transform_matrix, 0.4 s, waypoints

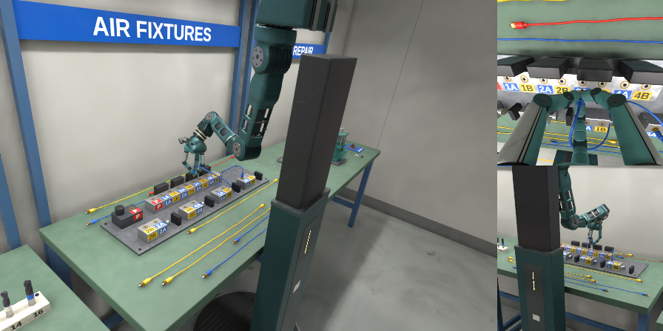R 416 -24 111, -6 10 -99, -49 -87 -6, 6, tips 0 -9 150, 9 5 150, -13 7 152. Base. Camera -463 875 730, 50 -76 -41, -80 -59 12
matrix: 0.872 -0.485 -0.060 0.416 -0.478 -0.873 0.098 -0.024 -0.099 -0.057 -0.993 0.111; gripper: 0.006; thumb: 0.000 -0.009 0.150; index: 0.009 0.005 0.150; middle: -0.013 0.007 0.152
base: 0.000 0.000 0.000

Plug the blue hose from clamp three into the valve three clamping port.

matrix: 0.990 0.010 0.141 0.405 0.030 -0.990 -0.138 -0.023 0.138 0.141 -0.980 0.120; gripper: 0.014; thumb: 0.000 0.010 0.139; index: -0.015 -0.009 0.132; middle: 0.015 -0.009 0.131
